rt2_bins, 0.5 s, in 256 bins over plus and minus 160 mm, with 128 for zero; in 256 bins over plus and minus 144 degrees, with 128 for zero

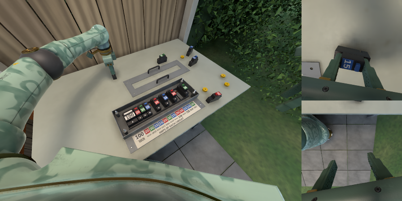R 391 -401 213, 0 0 -100, 80 -60 0, 66. L 629 343 48, -1 1 -100, 88 47 -1, 43. Base. Head 9 56. Camera 140 11 490, 55 9 -83, 15 -99 0

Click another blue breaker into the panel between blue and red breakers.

0 128 128 128 128 128 128 101 129 127 173 128 128 128 183 128 128 128 128 128
